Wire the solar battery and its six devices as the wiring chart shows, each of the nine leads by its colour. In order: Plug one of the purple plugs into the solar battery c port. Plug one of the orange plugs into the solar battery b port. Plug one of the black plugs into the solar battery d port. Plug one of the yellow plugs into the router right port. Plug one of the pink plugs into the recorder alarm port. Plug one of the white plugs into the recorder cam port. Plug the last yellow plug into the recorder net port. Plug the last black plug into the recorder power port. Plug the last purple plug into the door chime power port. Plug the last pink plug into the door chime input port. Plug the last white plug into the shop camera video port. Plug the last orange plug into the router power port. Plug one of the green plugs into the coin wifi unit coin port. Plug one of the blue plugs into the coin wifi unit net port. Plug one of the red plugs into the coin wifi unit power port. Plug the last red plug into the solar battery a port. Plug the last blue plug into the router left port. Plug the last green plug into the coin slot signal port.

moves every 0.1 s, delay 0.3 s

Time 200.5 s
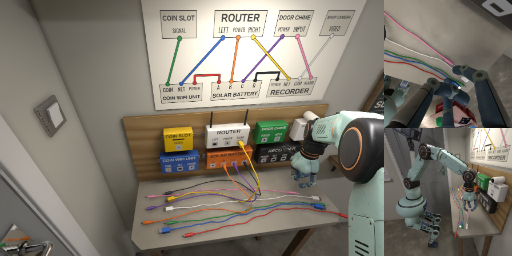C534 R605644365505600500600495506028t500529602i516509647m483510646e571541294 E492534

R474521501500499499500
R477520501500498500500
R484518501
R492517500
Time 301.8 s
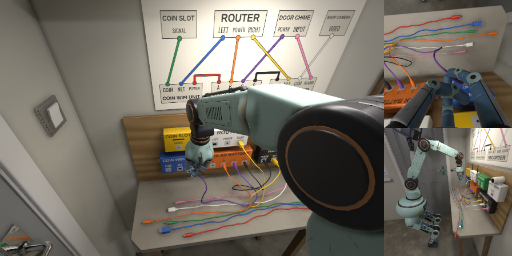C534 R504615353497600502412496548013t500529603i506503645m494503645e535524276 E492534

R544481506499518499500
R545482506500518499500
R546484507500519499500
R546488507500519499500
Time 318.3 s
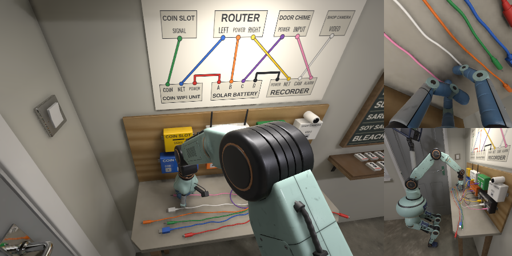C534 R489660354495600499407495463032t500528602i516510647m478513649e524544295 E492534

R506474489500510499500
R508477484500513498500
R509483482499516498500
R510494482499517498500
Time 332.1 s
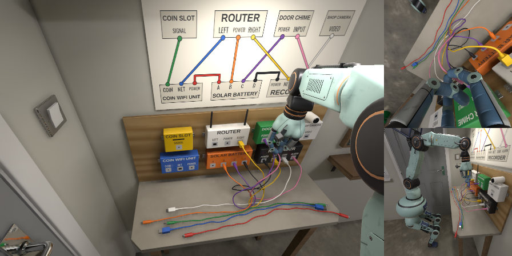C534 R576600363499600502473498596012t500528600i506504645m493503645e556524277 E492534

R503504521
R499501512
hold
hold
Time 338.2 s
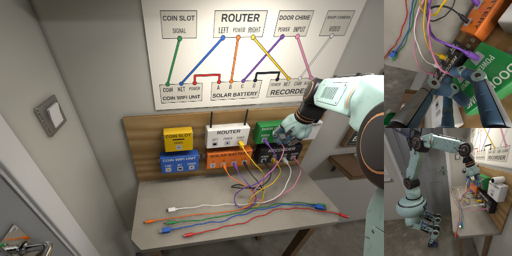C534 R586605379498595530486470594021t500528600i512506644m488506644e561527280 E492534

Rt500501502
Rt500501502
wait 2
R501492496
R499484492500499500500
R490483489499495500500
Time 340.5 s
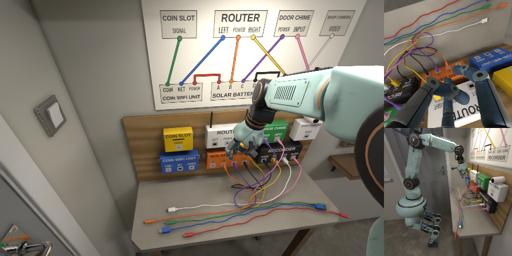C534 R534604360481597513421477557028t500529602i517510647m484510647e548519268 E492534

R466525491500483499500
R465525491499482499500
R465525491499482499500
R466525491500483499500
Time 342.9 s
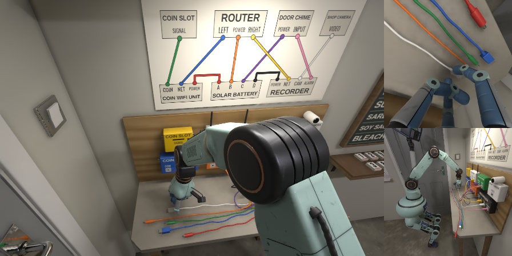C534 R484657346485599495408484465028t500529602i517510647m484510647e525539291 E492534

R500501500
Rm499500500
Ri500499500m499499500
hold
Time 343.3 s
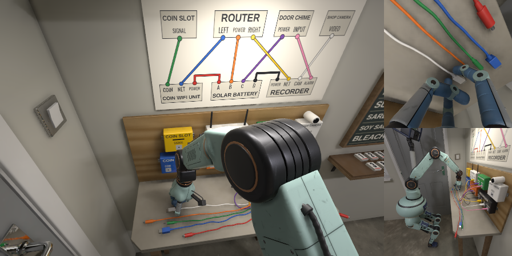C534 R484660346485599495408485465028t500529602i516510647m484510647e524541293 E492534

R500499500m498499500
R500498499i501499501
Rm499500500
R500500500i500501500m501501500
R500501500
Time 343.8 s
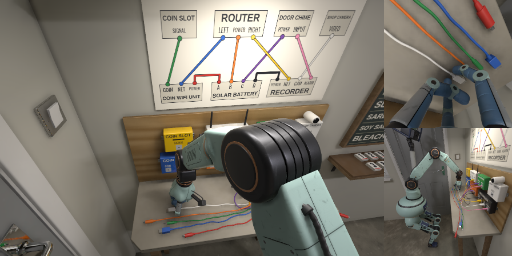C534 R484660346485599495408485465029t500529602i517509647m483509647e524541292 E492534

hold
hold
hold
R500499500
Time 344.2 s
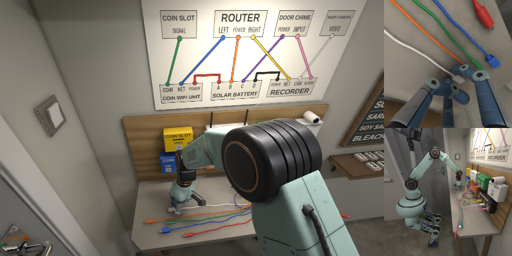C534 R484660346485599495408485465029t500529602i517510647m483510647e524541292 E492534

hold
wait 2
Ri493495500m507496500
Ri489494497m510494497
Ri488493496m511494496
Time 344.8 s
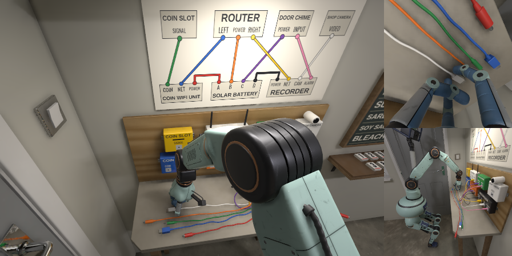C534 R484660346485599495408485465029t500529602i517510647m483510646e524541292 E492534

Ri489494495m511494495
hold
Ri489495494m511495495
Rt500499498i485495491m513496494
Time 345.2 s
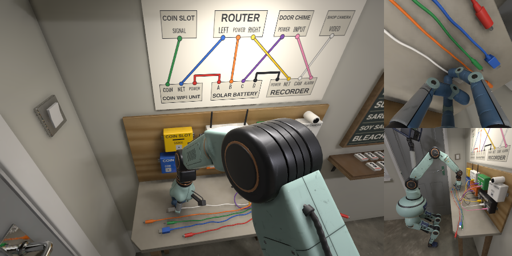C534 R484660346485599495408485465014t500529602i507504645m492504644e524541292 E492534

Ri484496490m515497493
Ri482499490m517499491
Ri481501489m519501489
Ri480502489m520502489
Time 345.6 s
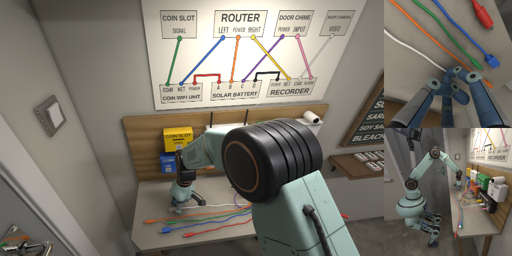C534 R484660346485599495408485465012t500528601i507501644m493500644e524541292 E492534

hold
Rt500500501i501500501m501500500
Rt500501502i508503500m492503500
hold
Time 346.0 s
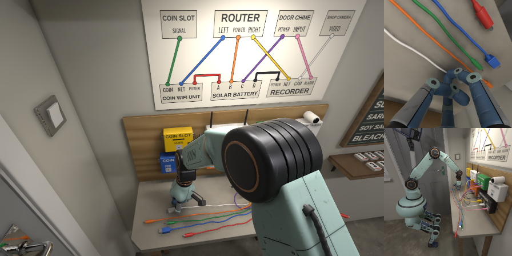C534 R484660346485599495408485465011t500528600i505503644m494503645e524541292 E492534

Ri507503500
Rt500499498i508505502m492505502
Ri505503502m495504502
Rm497503502
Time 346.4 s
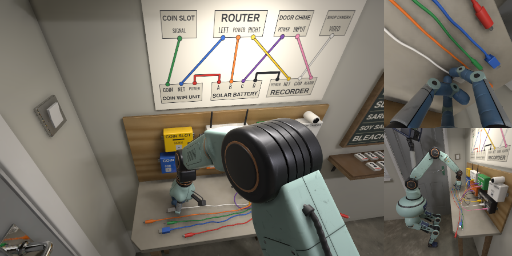C534 R484660346485599495408485465020t500528602i511506644m488505644e524541292 E492534

Rt500500499
hold
Rt500500501
hold
Rt500500502
Rt500501502
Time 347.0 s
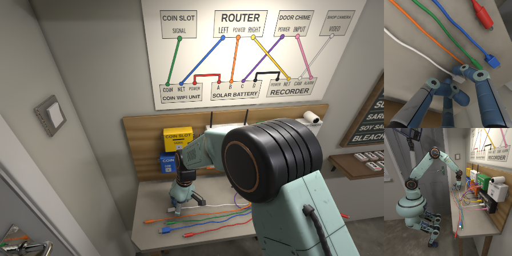C534 R484660346485599495408485465028t500528601i517509646m483510647e524541292 E492534

hold
hold
R499501499
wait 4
Ri495498501m505497500
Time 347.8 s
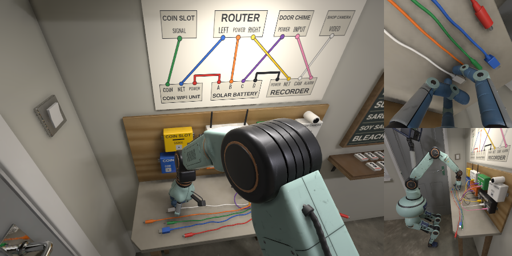C534 R484660346485599495408485465029t500529603i517509646m483510647e524541292 E492534

hold
hold
Ri497498499m504498499
Ri497498499m502499500
Ri499499500m501500500
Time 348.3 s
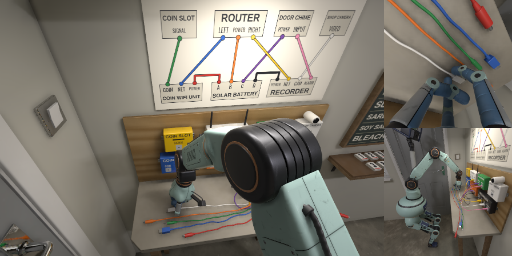C534 R484660346485599495408485465023t500529603i513508647m487507647e524541292 E492534

hold
Rm499501500
Ri501500500
Rt500499498
Rt500499497
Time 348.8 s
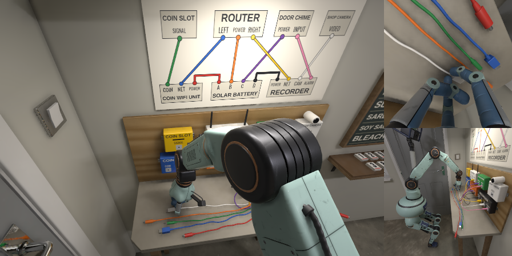C534 R484660346485599495408485465020t500529603i511506647m489506647e524541292 E492534

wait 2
R498500499
R497500499t500500501
Rt500500502
hold
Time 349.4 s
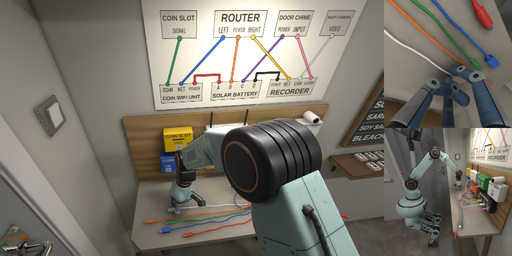C534 R484660346485599495408485465020t500528600i512506647m488507647e524541292 E492534

Rt500501502
hold
Rt500500498i491495496m508495497
Ri489494495m511493495
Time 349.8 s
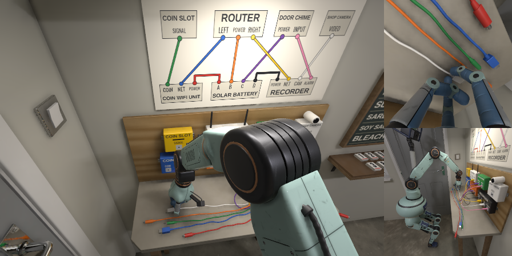C534 R483660346485599495408485465020t500528602i512506647m488507647e524541292 E492534

Rm510494495
Ri491496495m510495494
Ri486496491m515495490
Rt500500501i483497490m517496490
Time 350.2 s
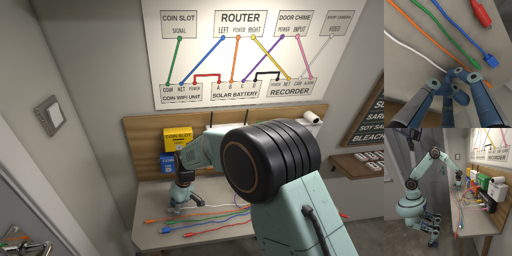C534 R483660346485599495408485465012t500528600i507502644m493503645e524541292 E492534

Rt500500502i482499490m518499490
Ri481502489m519501489
Ri480502489m520502489
hold
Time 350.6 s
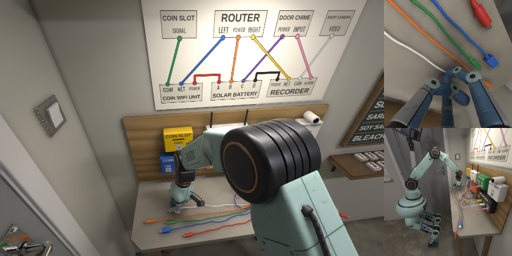C534 R483660346485599495408485465011t500528601i506500644m493500644e524541292 E492534

hold
hold
R500491500
R501481500
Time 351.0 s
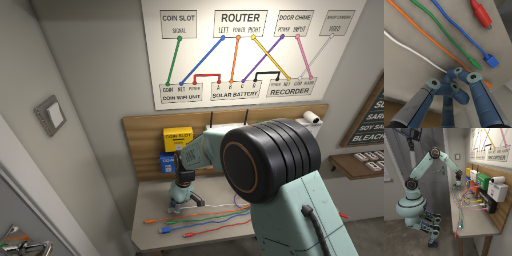C534 R483660346485599495408485465012t500528602i506503644m494504645e524541292 E492534

R504471500500503500500
R508464501500506501500
R514458502500511501500
R521456503500515501500
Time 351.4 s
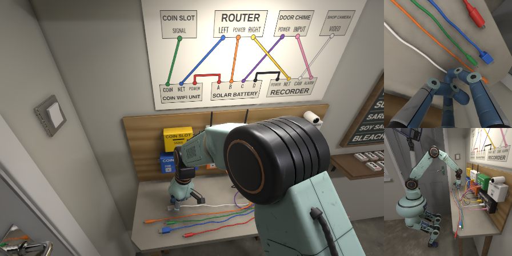C534 R483655346485599495407485465012t500528602i506503645m494504645e525539290 E492534

R526456504499516501500
R529458504499516501500
R534464505500517501500
R539469505500517501500
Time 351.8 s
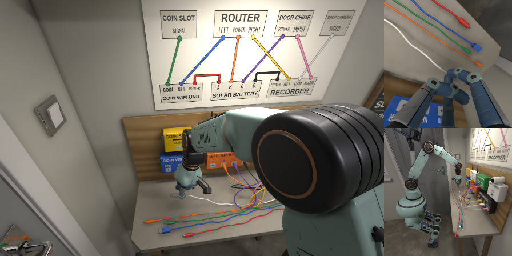C534 R491636347483599499403483483012t500528602i506503645m494504645e531530282 E492534

R543471506500516501500
R544472507500516501500
R543474507500516500500
R543475506500516500500
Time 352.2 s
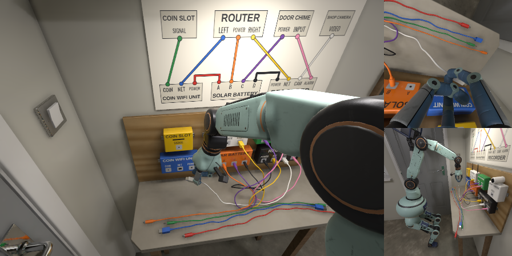C534 R507620349481598503402481508012t500528602i506504645m494504645e539522273 E492534

R544475506500517500500
R545475507500517501500
R546480507500517501500
R548484508501517500500
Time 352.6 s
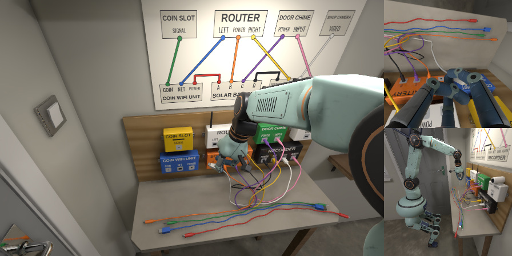C534 R526609352481598508407479532012t500528602i506504645m494504645e545518267 E492534

R550490507501517500500
R551494507501517500500
R551498508501517500500
R550499508501516500500
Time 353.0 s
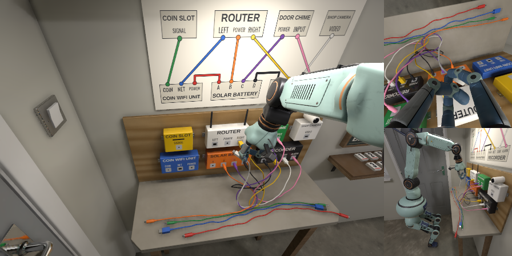C534 R546601355482597514419477554012t500528602i506504645m494504645e549517264 E492534

R550500508501516500500
R551501508501517500500t500500499i493496495m507495495
R551501508501517500500i489493492m512492492
R550501507501516500500t500500501i486492490m513491490
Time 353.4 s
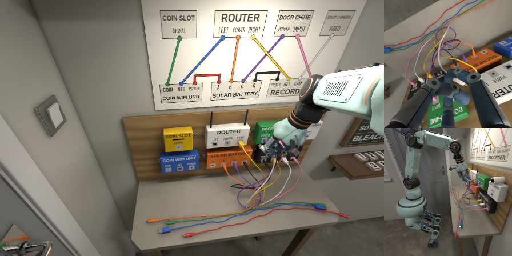C534 R569599359485597519436476573012t500528602i506504645m494504645e554518266 E492534

R550503508501516499500i484495490m515493490
R550506508501517499500i482499490m516497490
R550509508501517500500t500500497i481502489m519501489
R547511509501516500500
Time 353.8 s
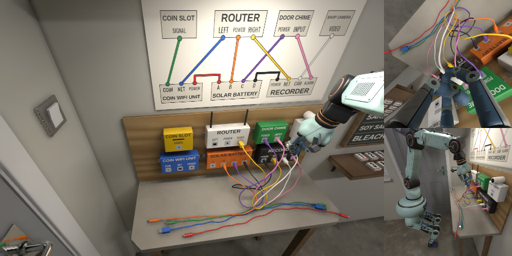C534 R591600363489597523456474586011t500528602i506498643m494498643e561521271 E492534

R539511517501514499500
R528510526501511499500
R513507527501506499500
R503504522
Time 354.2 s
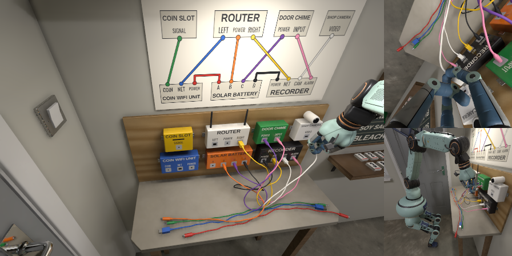C534 R612604367495596526478474594011t500528600i506500643m494500643e570526277 E492534

R499501512
hold
hold
hold
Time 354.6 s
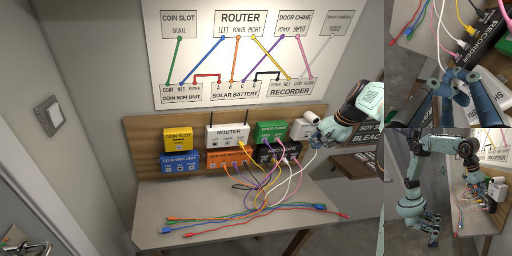C534 R618607377498596527486473595011t500528599i506500644m494501644e576535286 E492534

R500500501
R501502503500499502500
R502505505500497504500
R503506507500496504500
R504506507501496504500
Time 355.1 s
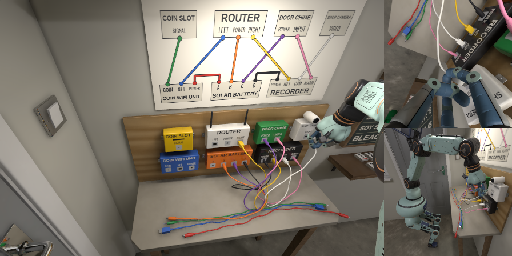C534 R618607378498596527485473595011t500528599i506500644m494501644e576535286 E492534

R503504506
R502503505500499501500
hold
hold
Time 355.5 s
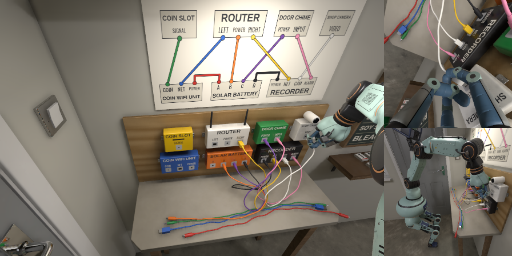C534 R619609381491596527482472594011t500528599i506500644m494501644e580540290 E492534

hold
hold
R500500501
R500501502
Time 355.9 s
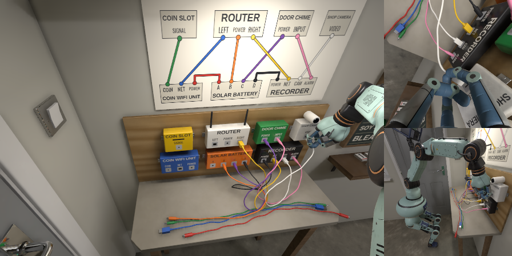C534 R619610382490596527482472594011t500528599i506500644m494501644e581542291 E492534

R500501502
R500500502
R500500502
R500500502t500500502i491501496m510500496
Ri486501493m514500493
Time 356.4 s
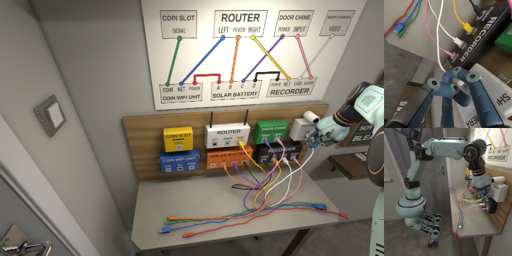C534 R619610382490596527482472594011t500528599i506500644m494501644e581542291 E492534

Rt500500503i482501491m517500492
Rt500500501i481502489m519502490
Rt500500498m520502489
R500499501
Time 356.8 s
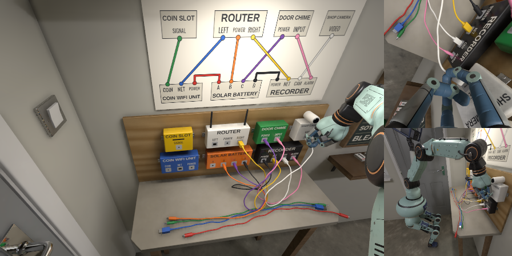C534 R619610383490596527482472594011t500528601i506500644m494500644e581543292 E492534

R500497502502501500500
R500495503504502501500
R499493502505502501500
R499492503506503501500
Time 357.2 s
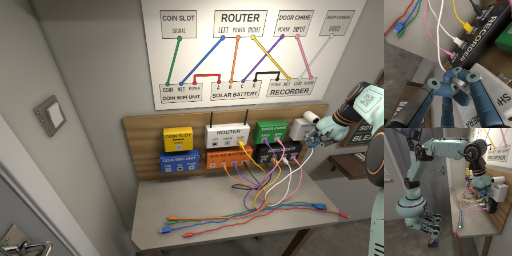C534 R619610383490596527482472594011t500528600i506501644m494501644e581543292 E492534

R499492503507503501500
R499493503508503501500t500500502i489503496m509502496
R499493504508503501500t500500503i484505494m513504494
R499493504508503501500t500500502i483504494m516505493
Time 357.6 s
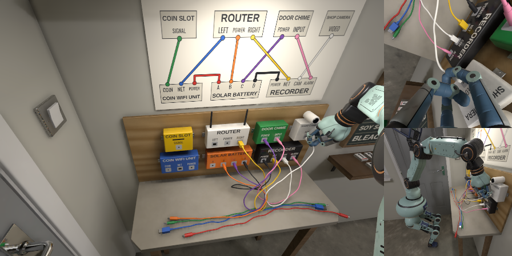C534 R619608383490594534486465593011t500528600i507498643m494499643e580540290 E492534

R500495503506502500500t500500498i482504492m518503490
R500498503503501500500i481503491m520502489
Ri481502489
hold
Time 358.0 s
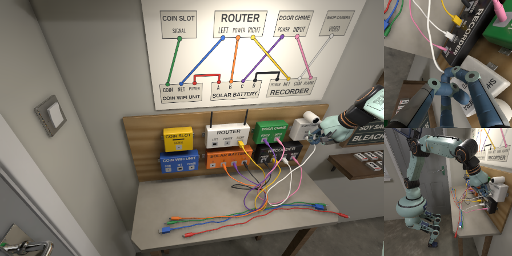C534 R619606384490589544490456589012t500528602i506497643m493497643e578535286 E492534

hold
R499499505
R499499506
R499499506
hold
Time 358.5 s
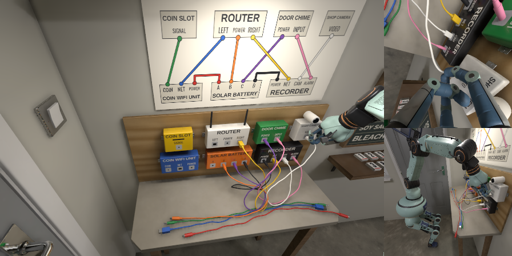C534 R619605384490589544491455589012t500528600i506496643m493497643e578534285 E492534

hold
hold
hold
hold
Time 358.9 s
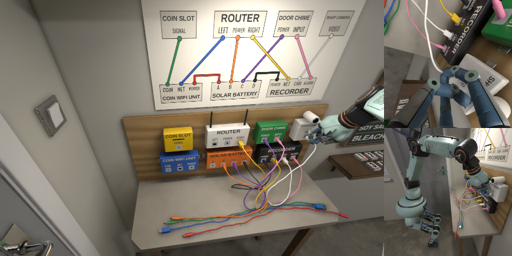C534 R619605384490589544491455589014t500528600i506494642m493495642e578535286 E492534

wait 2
R498500505
R498500507
R498499509
R498499510
R498500510
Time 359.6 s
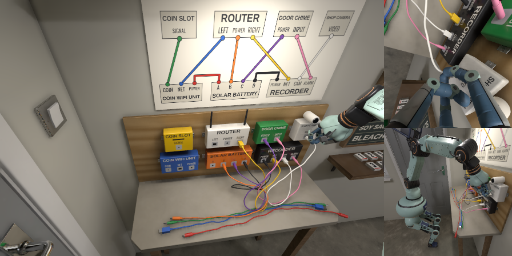C534 R619605385490589544491455589014t500528600i506494641m493495642e578535286 E492534

R499500509
R499499510
R498499511
R498499510
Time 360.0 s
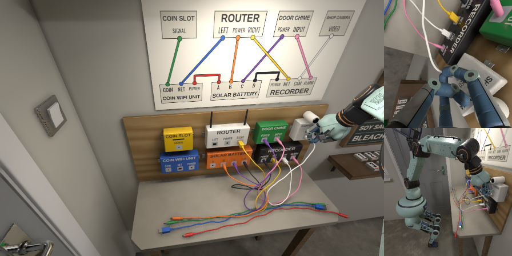C534 R618605387490589544491455589016t500528600i507492641m494493641e578536287 E492534

hold
hold
R499500502
R500501496
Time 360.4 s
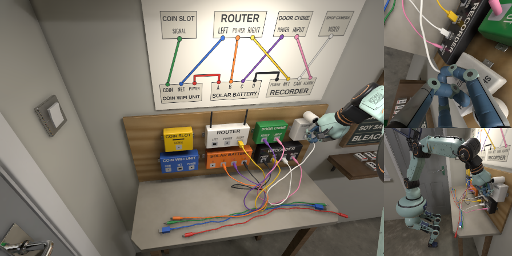C534 R618605388490589544491455589020t500528600i507488639m494490640e579537288 E492534

R501501492
R501500491
R501500494
hold
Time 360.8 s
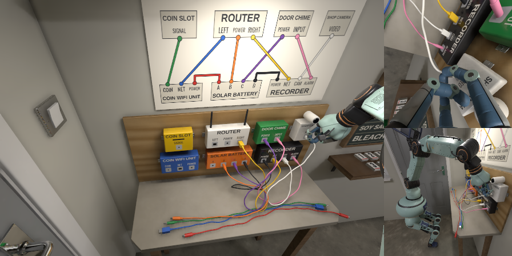C534 R619605385490589545491455589014t500528600i506493641m493495642e578536286 E492534

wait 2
Rt500500501i508504501m493504500
Ri507504500
Rt500500502i507504500m493503500
Ri509506502m491505502
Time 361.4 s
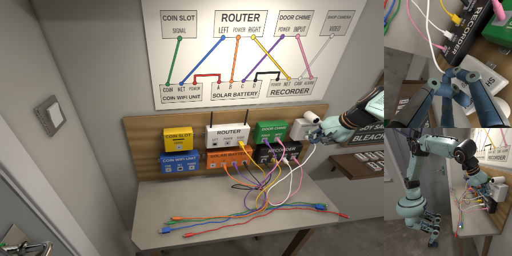C534 R619605383490589545491454588011t500528600i506499643m494501644e578534284 E492534

Ri507506503m494505502
Ri503505503m497504502
Rt500500498i500503502
Rm500501501
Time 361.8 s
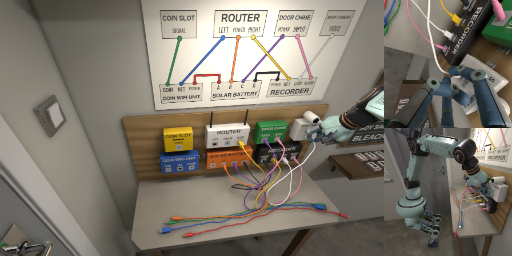C534 R619605383490589545491454588022t500528602i514504643m486505644e578534284 E492534

hold
hold
R501492495
R499485491t500500501
R488483487499497499500
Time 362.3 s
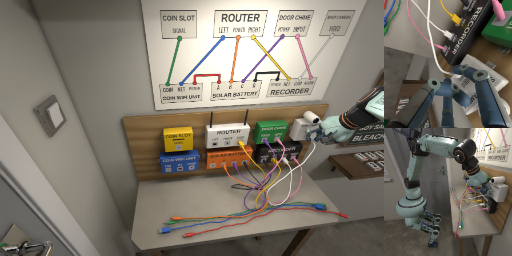C534 R619605383490589545491454588028t500528600i517509646m483509646e578534284 E492534

R475485486498493497500t500500502
R462491485497489496500t500500502
R455498485497487496500
R453501485496485497500
